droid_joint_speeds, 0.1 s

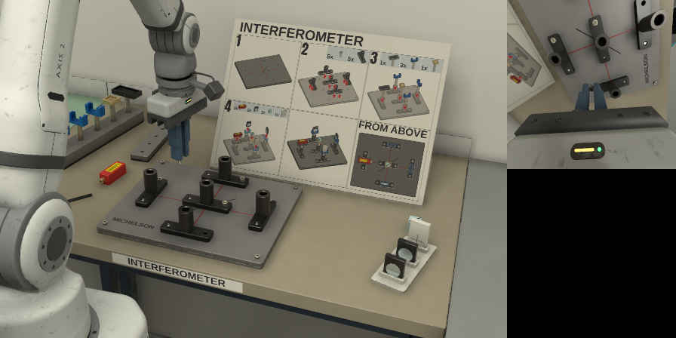R joints 5 21 118 0 40 -76, 511 -37 90, 1 0 -100, -95 32 -1, 8. Torso joints 491. Base. Camera -489 -426 670, 84 21 -50, 25 -97 1

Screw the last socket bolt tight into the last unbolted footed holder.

[0.44, -0.39, 0.58, 0.01, -0.20, -2.04, 1.00, 0.000, 0.000, 0.000, 0.00]
